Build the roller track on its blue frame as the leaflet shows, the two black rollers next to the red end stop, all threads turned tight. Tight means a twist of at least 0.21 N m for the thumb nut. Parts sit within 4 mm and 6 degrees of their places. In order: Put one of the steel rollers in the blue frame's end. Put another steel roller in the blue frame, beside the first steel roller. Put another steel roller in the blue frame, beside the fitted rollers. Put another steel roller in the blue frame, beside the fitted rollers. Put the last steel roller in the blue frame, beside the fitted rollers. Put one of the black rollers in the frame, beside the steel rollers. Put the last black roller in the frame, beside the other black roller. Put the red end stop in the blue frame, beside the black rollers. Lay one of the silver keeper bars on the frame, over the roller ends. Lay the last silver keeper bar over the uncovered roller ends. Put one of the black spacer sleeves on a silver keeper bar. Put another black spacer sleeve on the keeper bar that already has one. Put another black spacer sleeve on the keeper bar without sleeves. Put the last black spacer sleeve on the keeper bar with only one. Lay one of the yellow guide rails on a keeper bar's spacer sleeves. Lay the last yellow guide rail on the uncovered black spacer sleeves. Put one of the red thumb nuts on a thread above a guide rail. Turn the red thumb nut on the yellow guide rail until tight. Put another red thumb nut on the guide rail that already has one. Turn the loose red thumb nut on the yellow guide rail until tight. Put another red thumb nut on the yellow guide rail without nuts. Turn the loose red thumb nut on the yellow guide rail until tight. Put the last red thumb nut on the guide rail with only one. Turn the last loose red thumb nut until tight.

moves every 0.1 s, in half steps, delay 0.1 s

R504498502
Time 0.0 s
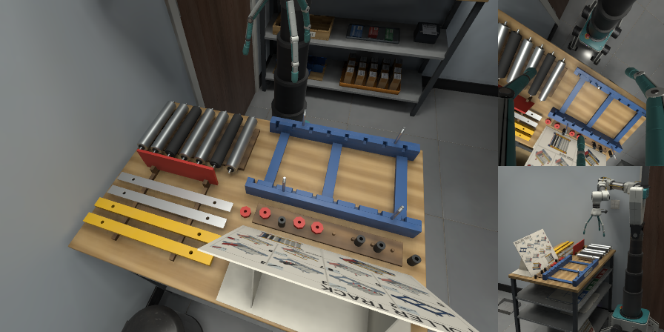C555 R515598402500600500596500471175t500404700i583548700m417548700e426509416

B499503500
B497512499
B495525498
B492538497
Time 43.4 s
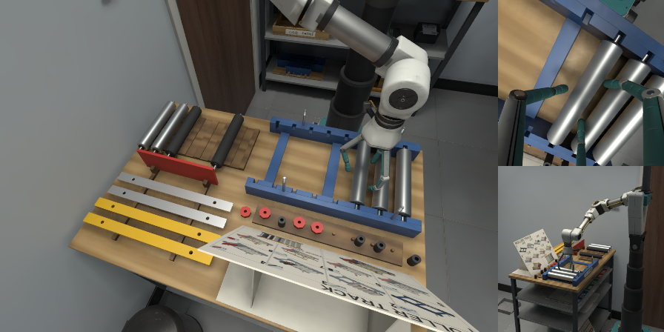C555 R569659352500600499594500467077t500467700i544526700m456526699e507548408

Ri502500500m498501500
Ri505502500m495502500
Ri504501500
Rt500501499
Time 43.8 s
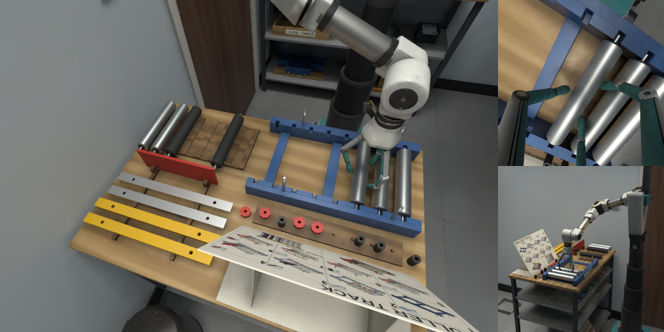C555 R569659352500600499594500467070t500470700i540524699m460524699e507548408

hold
R502494500m499500500
R502478500
R502456500e488472495
R504424502e480454494
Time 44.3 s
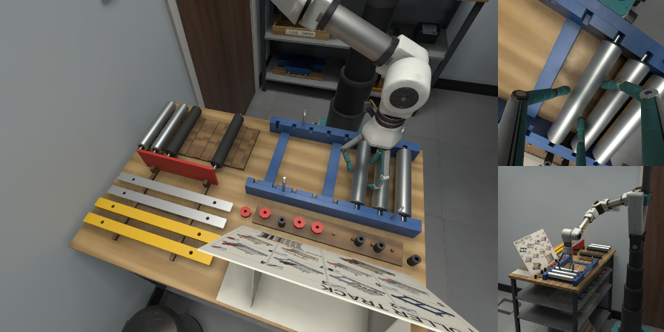C555 R569658352500600499594500467071t500471699i542524699m458524699e507548408

R499404508500500502500e472440496
R470418526
R434452545502500504500
R401486556
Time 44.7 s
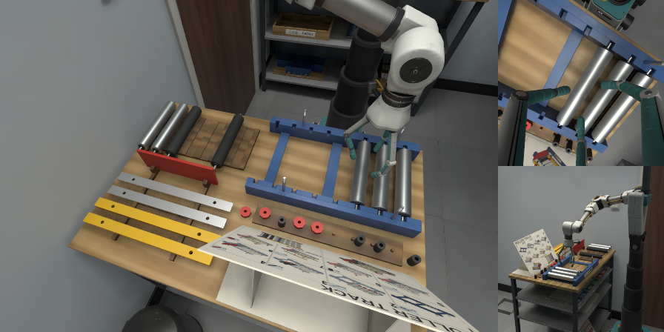C555 R566644354499600499594501467071t500471699i542524699m458524699e502539408

R383500554
R375504552502500502500e416482569
R375504550
R375504550502500504500
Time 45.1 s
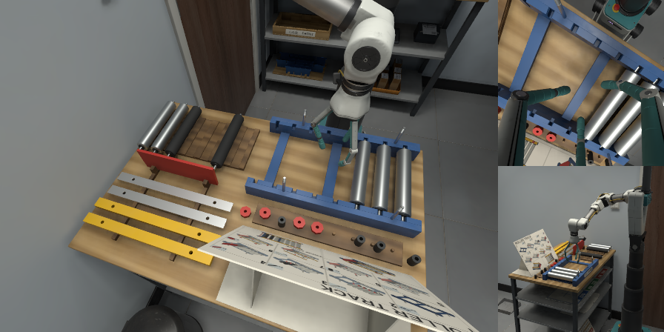C555 R546644363497600499594502467071t500471699i542524699m458524699e487536418

R375508550504500504500
R375506548
R375506548e441482579
R375506550502500504500
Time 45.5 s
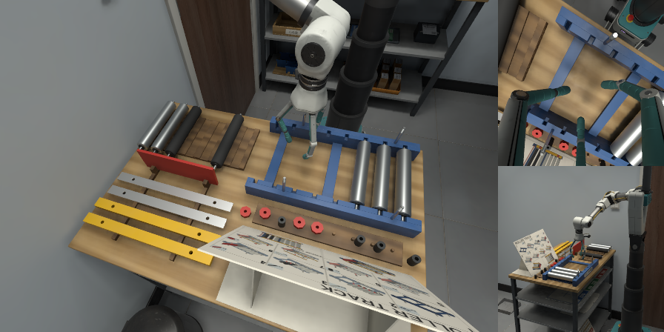C555 R524645371496600501594504467071t500471699i542524699m458524699e474533432

R375506550
R375504548502500504500
R375506550
R375506550502500504500e465484579
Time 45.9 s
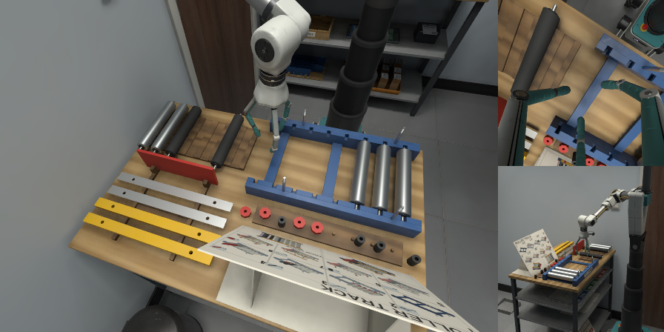C555 R501647379494600501594506467071t500471699i542524699m458524699e465531446

R375506550e472486570
R374504547502500504500e476486566
R374506547e478486568
R374504547502500504500e483490563
